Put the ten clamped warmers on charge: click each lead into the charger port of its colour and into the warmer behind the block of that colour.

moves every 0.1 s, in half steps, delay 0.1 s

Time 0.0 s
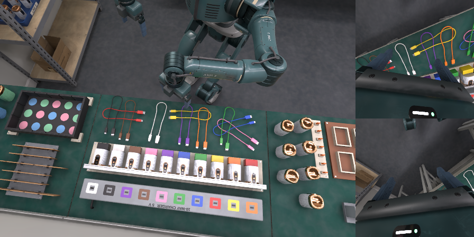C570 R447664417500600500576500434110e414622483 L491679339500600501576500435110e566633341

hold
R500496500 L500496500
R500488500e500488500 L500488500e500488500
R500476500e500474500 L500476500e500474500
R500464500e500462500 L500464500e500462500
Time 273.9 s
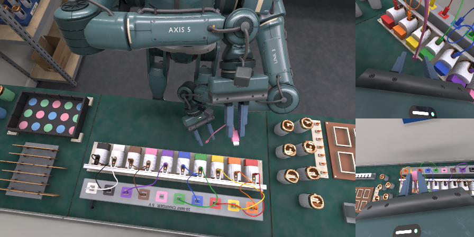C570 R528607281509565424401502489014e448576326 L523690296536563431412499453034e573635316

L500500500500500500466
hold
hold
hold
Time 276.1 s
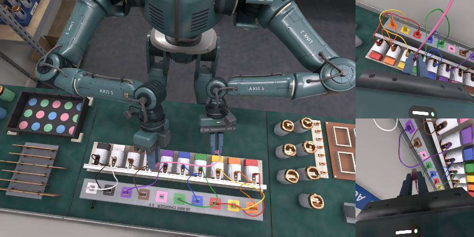C570 R478649263498575434554556563014e413624328 L527665279502562422400499497011e599611322

R517578421503572442500 L508500463500516500500
R514578433500574444500 L508500467500516502500
R509578455500572446500 L505504476
R506576479500566452500 L504506486500506500500
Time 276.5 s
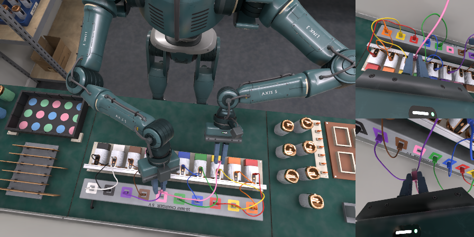C570 R481666247496578438595522521014e427636329 L528665271492562422400499509011e604609326

R503562492500548464500 L499506492
R502544498499530478500 L499506492
R502526500499514490500e506508503 L499506494
R502516500 L499506494
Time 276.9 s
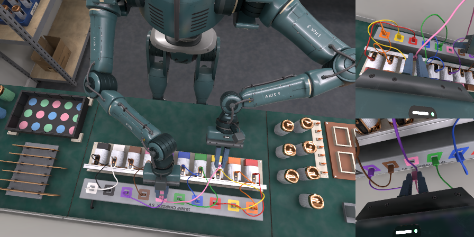C570 R481678245495580440600499490014e431642331 L528667269491562422401499511011e604610326

R500506498 L498506496
R500504500 L500504498
hold
hold
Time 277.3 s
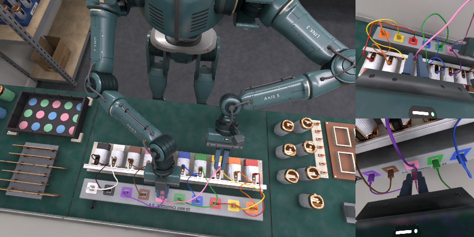C570 R481679245495580440599498490014e431642331 L528668268491562422401499511011e603610325

hold
R498506500
R494510499500502500500
R494512499500502498500
R496510498
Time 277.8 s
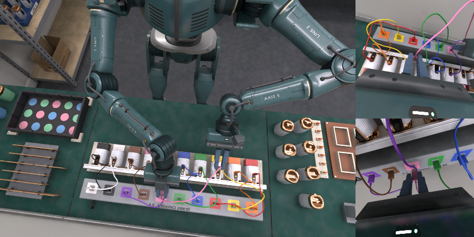C570 R481681245495580440599498489014e431643332 L528668268491562422401499511011e603610325

R498510500
R500508500
R500510500
R500514500
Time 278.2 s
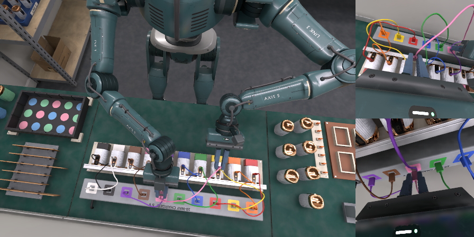C570 R480683245495580440599498489014e431643332 L528668268491562422401499511011e603610325

R500518500
R500526500
R500534500
R500538500
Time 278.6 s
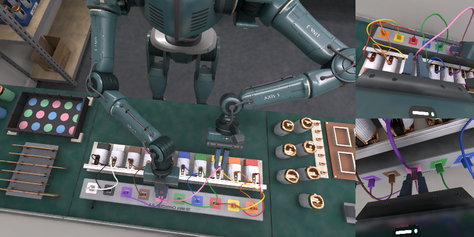C570 R480684245495579439599498489014e431644333 L528667269491562422401499511011e603610325

R500538500
R500534500
R500516500
R500504500
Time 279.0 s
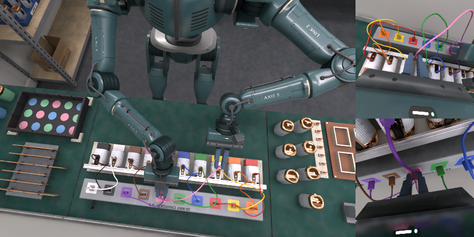C570 R480685245495578438599498489014e431645333 L528667269491562422401499511011e603610325

R500502500
hold
hold
hold
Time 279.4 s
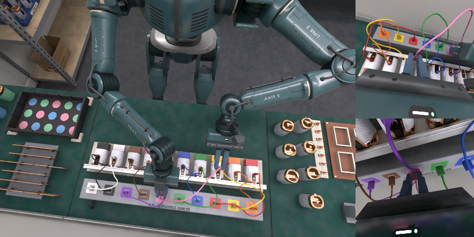C570 R480685245495579439599498489014e431644333 L528668268491562422401499511011e603610325

R500502500502500500519
hold
R500500500500500500500
hold
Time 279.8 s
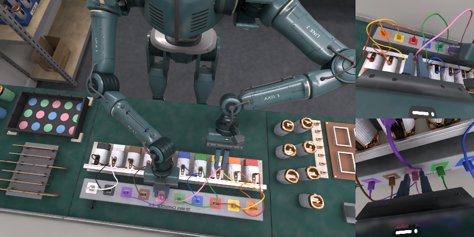C570 R480685245495580440599498489033e432644333 L528668268491562422401499511011e603610325

R502498502
R501484510
R501464522
R504438539
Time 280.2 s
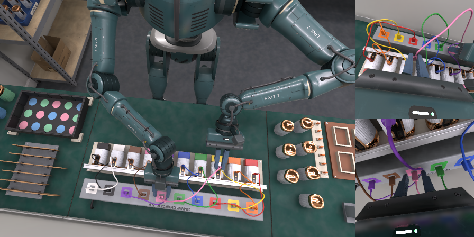C570 R480683247495580440599498489033e430644333 L528668268491562422401499511011e603610325

R506420555e470486497
R510418574 L498500500
R510430592 L494500503
R504450607500494504500 L480500514
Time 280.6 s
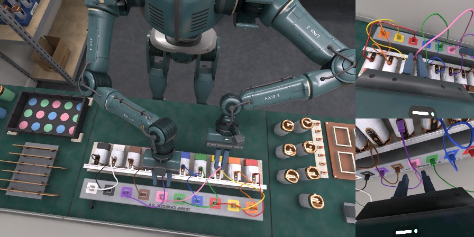C570 R482667260495579439599498489033e423643333 L528668268491562422401499511011e603610325

R495468612498482514500e460506516 L467498524e474498479
R473484594498458532500e438490515 L456498531
R452492567496436548500e416472516 L448498534
R438498549495422560500e403458523 L438500533
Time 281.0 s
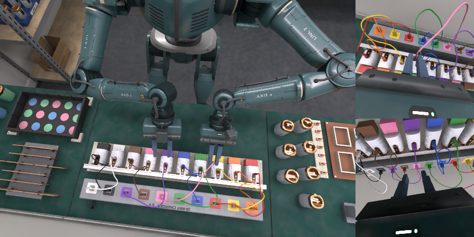C570 R479661281496577437598514511033e411641337 L521667274491562422401499511011e596611320

R431500542494416566500e398446531 L431498526
R429498538492416568500 L422498517
R429498538490418569500 L416500512
R429502538490420571500 L413500508
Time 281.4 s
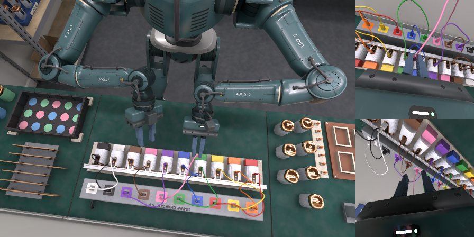C570 R465660290501572431559556558033e390630345 L505667279491563423401499511011e580614312

R429508536488420573500 L413500508
R430526530485422575500 L413500508500500500500
R429546526485424575500 L417502505
R429564522485426577500 L422504497
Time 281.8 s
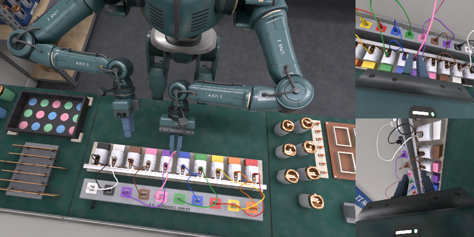C570 R450664297505566425484575564033e374621361 L486667281491563423401499510011e561617308

R429570520483426579500 L427504490
R429574520481428578500 L433508486
R429576520479430578500 L440516483
R431574520477432578500 L454540483
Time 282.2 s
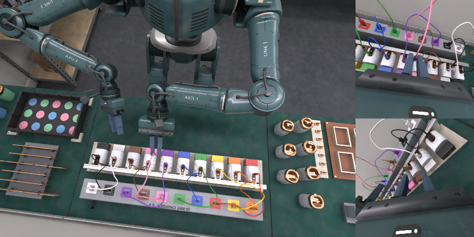C570 R435679302511559420420552528033e366618378 L471669279491563423401499510011e547619309

R435570519477436576500 L472562483
R450554514481452560500 L487566486
R467536510487468541500e497496510 L497556492
R483518504494484521500 L500538496e493516505
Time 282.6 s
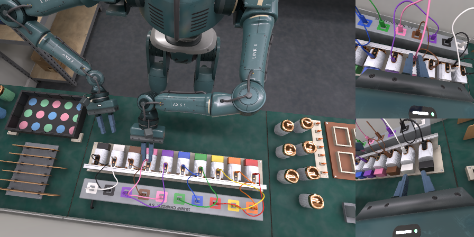C570 R422692305516553417401508486033e365617385 L466681275491563423401499510011e543626311

L500522500e494504501
R500500500 L500510500
L500504500
hold
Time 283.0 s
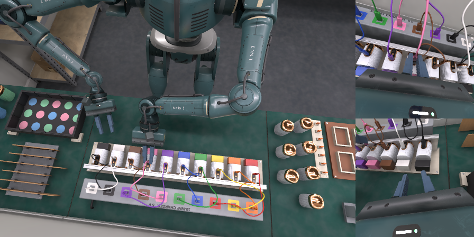C570 R421694306517553417402502481033e364617385 L466685275491563423401499510011e542626311

hold
L498506502
L495510506498502502500
L495510506
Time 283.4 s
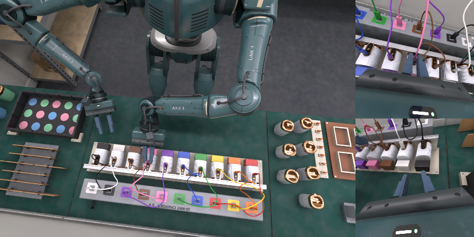C570 R421694306517553417402502481033e364617385 L465686276491563423401498511011e542627311

L498508502
L498508500
L500508500
L500510500
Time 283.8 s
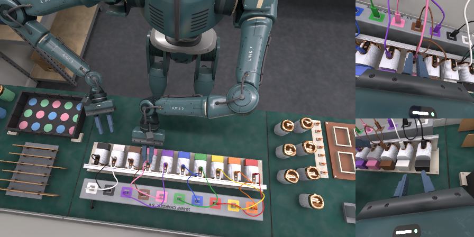C570 R421694305517553417402502481033e364617385 L465688276490562422401498511011e541628312

L500514500
L500518498
L500524498500500500500
L500530498
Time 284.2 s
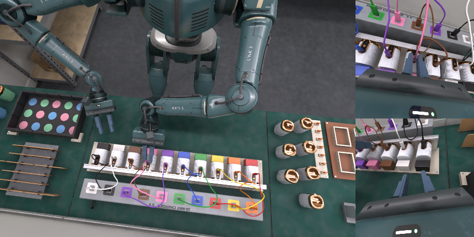C570 R421693306517553417402502481033e365617385 L465689276490561421401498511011e541629312

L500536498
L500532498
L502528498
L502518498
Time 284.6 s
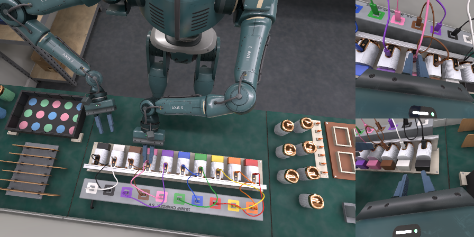C570 R421693306517553417402502481033e365617385 L465690276490560420401498511011e540630313

L502506498
L500504498
hold
hold
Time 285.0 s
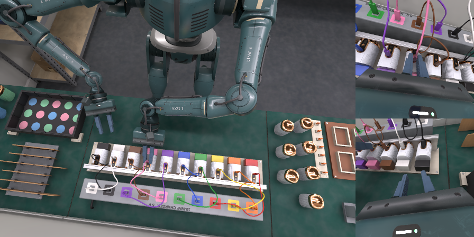C570 R421694306517553417402502481033e364617385 L465690276490562422401498511011e541630312

hold
L500500500500500500500
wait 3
L500500500500500500519
hold
